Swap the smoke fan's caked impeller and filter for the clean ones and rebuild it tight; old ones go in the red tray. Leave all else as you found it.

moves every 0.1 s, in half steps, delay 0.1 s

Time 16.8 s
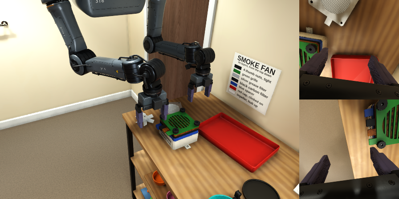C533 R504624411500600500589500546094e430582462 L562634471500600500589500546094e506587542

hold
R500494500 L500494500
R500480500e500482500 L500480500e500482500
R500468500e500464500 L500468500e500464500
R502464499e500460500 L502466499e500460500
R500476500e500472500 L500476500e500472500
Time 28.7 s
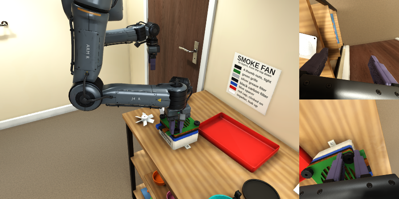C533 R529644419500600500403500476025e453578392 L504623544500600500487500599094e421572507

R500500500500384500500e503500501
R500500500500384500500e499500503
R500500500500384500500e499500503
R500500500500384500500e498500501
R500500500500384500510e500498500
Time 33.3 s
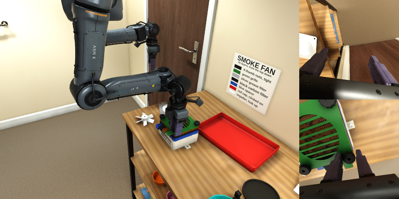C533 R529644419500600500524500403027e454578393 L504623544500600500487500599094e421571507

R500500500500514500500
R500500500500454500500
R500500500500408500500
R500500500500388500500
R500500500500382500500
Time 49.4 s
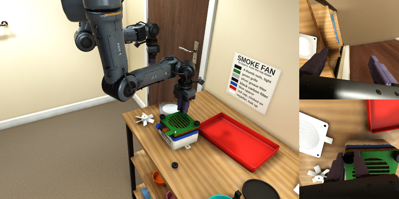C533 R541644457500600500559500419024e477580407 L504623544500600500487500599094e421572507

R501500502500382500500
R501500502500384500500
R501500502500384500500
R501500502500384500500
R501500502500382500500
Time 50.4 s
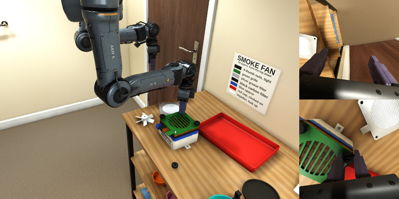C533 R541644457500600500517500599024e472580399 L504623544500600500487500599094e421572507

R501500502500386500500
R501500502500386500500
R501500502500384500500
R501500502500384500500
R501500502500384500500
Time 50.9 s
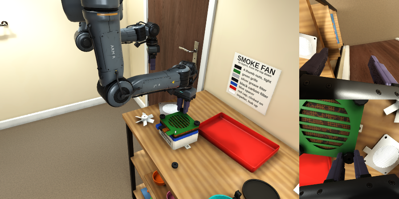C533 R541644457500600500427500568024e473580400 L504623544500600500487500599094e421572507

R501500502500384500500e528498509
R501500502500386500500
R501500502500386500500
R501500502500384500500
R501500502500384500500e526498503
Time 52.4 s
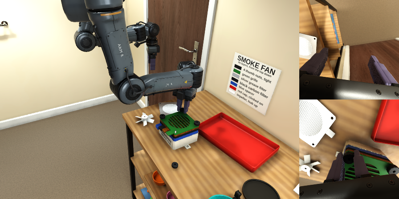C533 R541644457500600500583500444024e483580403 L504623544500600500487500599094e421572507

R500500500501496502500
hold
hold
hold
R498502501500550500500
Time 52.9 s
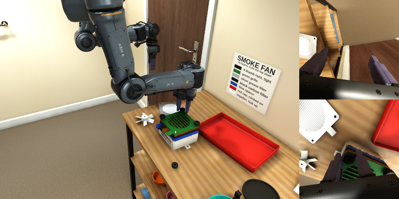C533 R541643457500600500589500454033e484579403 L504623544500600500487500599094e421572507

R499502503500598500500
R498500501500614500500
R500498500499616498500
R502498499499616498500
R501500497500616500500
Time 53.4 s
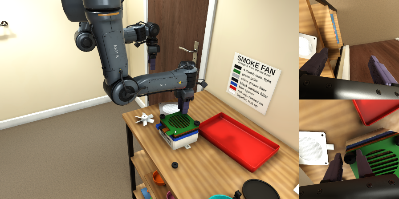C533 R541644457500600500517500401033e478580402 L504623544500600500487500599094e421572507

R499500498500614500500
R500500500499614498500
R500500500499616498500
R500500500500616500500
R500500500500614500500
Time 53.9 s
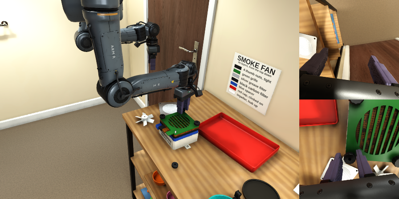C533 R541644457500600500427500432033e473580400 L504623544500600500487500599094e421572507

R500500500500614500500
R500500500500616500500
R500500500500616500500
R502500499500616500500
R502500499500614500500
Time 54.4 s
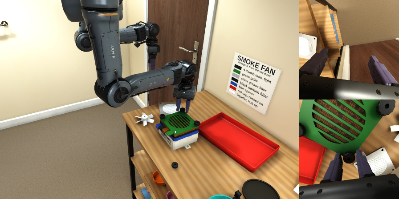C533 R541644457500600500411500545033e472580399 L504623544500600500487500599094e421572507

R500500500500614500500
R500500500498616501500e516498515
R500500500498616501500
R501500502500614500500
R500500500500616500500
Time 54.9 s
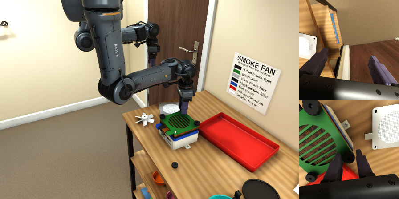C533 R541644457500600500500500600033e474580403 L504623545500600500487500599094e421571507

R499500498500616500500
R500500500500614500500
R500500500498614501500e513498523
R500500500498616501500e511500510
R499502498498616501500e505500502
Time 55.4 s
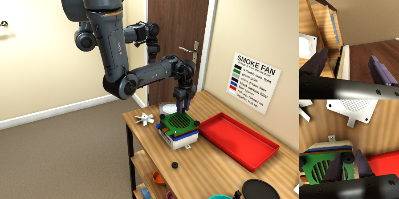C533 R541643457500600500590500544033e477579409 L504623545500600500487500599094e421571507

R499500498500616500500e500500500
R500500500499616498500e499500498
R500500500500614500500e499500498
R500500500500614500467e499500498
R500500500500616500500e500500500
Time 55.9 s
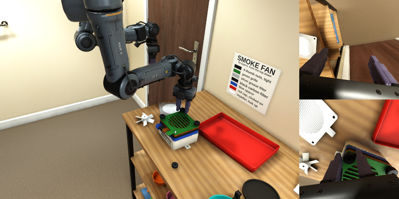C533 R541644457500600500580500440033e477579409 L504623544500600500487500599094e421571507

R500500500500610500500e502500504
R500500500500568500500
R501500502500514500500
R501500502500454500500
R501500502500408500500
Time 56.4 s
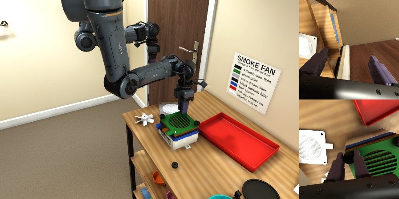C533 R541644457500600500536500407025e477579410 L504623544500600500487500599094e421572507

R501500502500386500500
R501500502500384500500
R501500502500384500500
R501500502500384500500
R501500502500384500500
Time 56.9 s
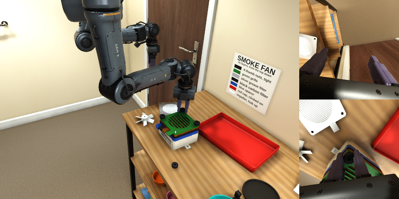C533 R541644457500600500599500487025e475580403 L504623544500600500487500599094e421572507

R501500502500386500500
R501500502500384500500
R501500502500384500500
R501500502500384500500
R501500502500386500500
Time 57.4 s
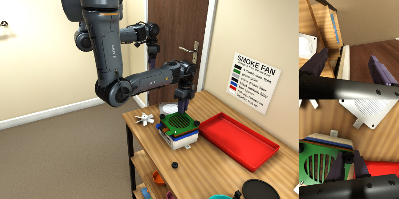C533 R541644457500600500556500583025e472580399 L504623544500600500487500599094e421572507

R501500502500386500500
R501500502500384500500
R501500502500384500500
R501500502500384500500
R501500502500384500500
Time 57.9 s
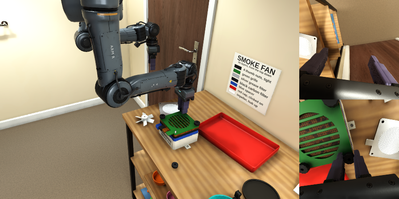C533 R541644457500600500461500592025e472580399 L504623544500600500487500599094e421572507

R501500502500384500500
R501500502500386500500
R501500502500386500500e527498511
R501500502500384500500
R501500502500384500500
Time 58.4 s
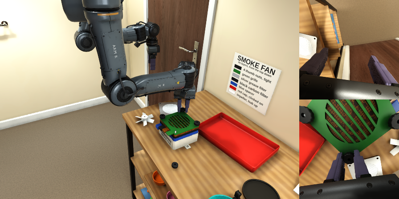C533 R541644457500600500400500496025e476580401 L504623544500600500487500599094e421571507

R501500502500384500500
R501500502500384500500e525498506
R501500502500384500500e510500502
R501500502500384500500e503500501
R501500502500384500500e502500499
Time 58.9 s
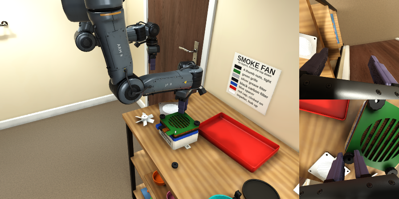C533 R541644457500600500460500409025e482580403 L504623544500600500487500599094e421572507

R501500502500384500500e502500499
R501500502500384500500e500500500
R501500502500384500510e498500501
R501500502500384500508e502500499
R501500502500394500500e506500499
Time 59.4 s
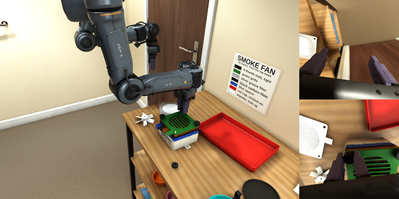C533 R541643457500600500564500423025e482580403 L504623544500600500487500599094e421571507

R501500502500434500500
R501500502500476500500
hold
hold
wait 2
R500500500500550500500
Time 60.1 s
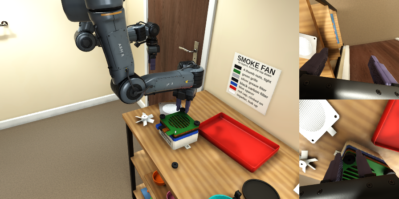C533 R541643457500600500589500455033e484579403 L504623544500600500487500599094e421571507

R500500500500598500500
R498500501500614500500
R500500500500616500500
R500500500499616498500
R500500500499614498500
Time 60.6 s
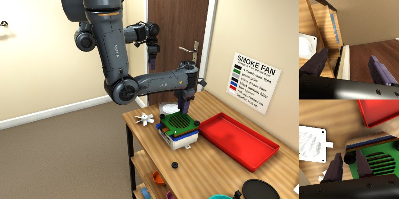C533 R541643457499600500539500408033e477580402 L504623544500600500487500599094e421571507

R500500500500614500500
R500500500500616500500
R500500500499614498500
R499500498499614498500
R500498500500616500500
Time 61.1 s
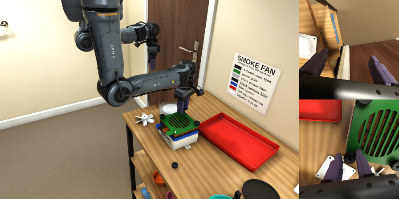C533 R541643457499600500435500424033e473580400 L504623544500600500487500599094e421571507

R500500500500616500500
R502500499500614500500
R502500499500614500500
R500500500500616500500
R500500500499616498500
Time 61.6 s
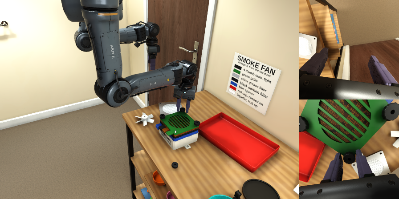C533 R541643457500600500406499535033e472580400 L504623544500600500487500599094e421571507

R500500500500614500500
R500500500500614500500
R500500500498616501500e518500518
R500500500500616500500
R501500502500616500500
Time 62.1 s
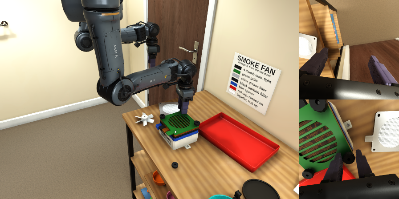C533 R541643457500600500478500598033e474580402 L504623544500600500487500599094e421571507

R499500498498614501500
R500500500500614500500
R500500500500616500500
R500500500500616500500e507498510
R502500499500614500500e503500496
